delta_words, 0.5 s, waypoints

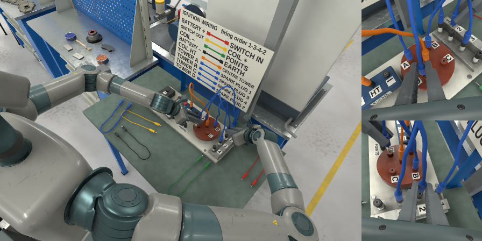R 242 880 611, -30 71 64, 90 -1 43, 14. L 95 882 677, 69 70 19, 26 1 -97, 14. Base. Camera 1005, 0 80 61, 100 -1 0

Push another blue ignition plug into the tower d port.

R right 1 down 16 near 1 close 14 L right 1 down 16 tipleft 1 close 14 B500500500
